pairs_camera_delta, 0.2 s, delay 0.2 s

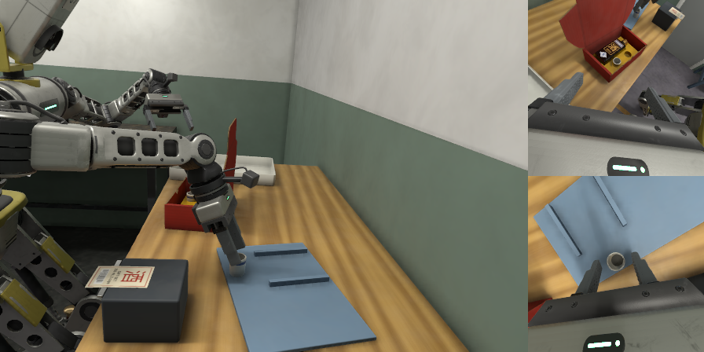R -53 145 726, 34 91 24, -7 28 -96, 54. L -284 -153 1157, 39 81 -44, -83 10 -55, 110. Base. Camera 411, 7 -95 -29

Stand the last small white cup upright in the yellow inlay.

R: position x=+0 y=+15 z=+6 rotation rx=-0.4 ry=-0.1 rz=+0.2 | L: position x=+0 y=+0 z=+0 | base forward=+0 left=+0 turn_left=+0.0
